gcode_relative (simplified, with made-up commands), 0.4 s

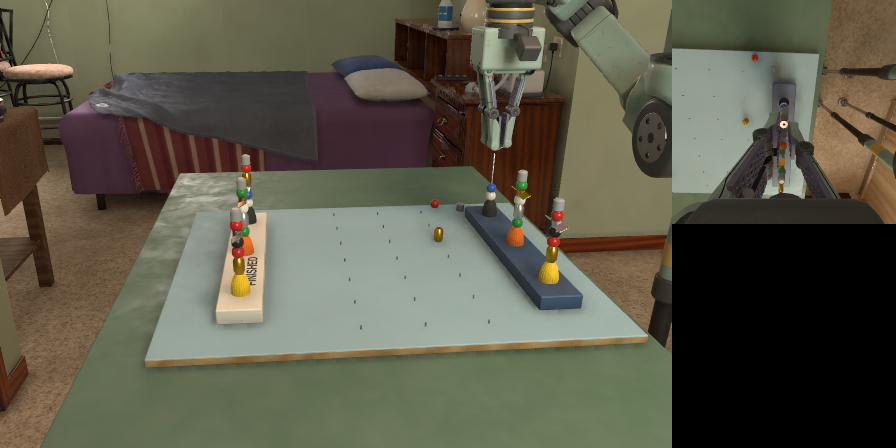R 474 -58 152, 0 1 -100, -100 -4 0, 9. Base. Camera 774 783 355, -7 -93 -37, -100 8 0

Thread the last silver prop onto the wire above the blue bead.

G91 G1 X0.7 Y0.8 Z-5.0 A0.0 B0.0 C0.0 S8.0
